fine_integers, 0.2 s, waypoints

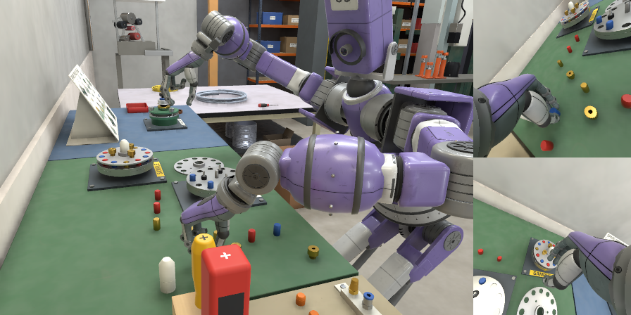R 557 -198 241, 0 0 -100, 96 -29 0, 33, tips 15 23 124, 23 71 125, 7 71 125, -10 40 66. L 580 240 38, 0 0 -100, -77 64 0, 8, tips 15 -33 124, 24 -55 125, 6 -57 125, -10 -41 59. Base. Camera 702 799 436, -28 -90 -34, -96 29 2
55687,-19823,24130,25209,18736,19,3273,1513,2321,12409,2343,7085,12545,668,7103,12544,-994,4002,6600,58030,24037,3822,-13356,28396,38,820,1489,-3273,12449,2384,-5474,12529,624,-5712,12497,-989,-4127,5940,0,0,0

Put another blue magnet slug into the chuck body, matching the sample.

55672,-19831,24115,25209,18735,23,3320,1519,2329,12410,2341,7091,12544,666,7107,12540,-992,4001,6610,56972,21481,6322,-13107,28511,38,0,1579,-3909,12315,2285,-5094,12389,606,-5438,12438,-986,-4146,5900,-3,-15,0
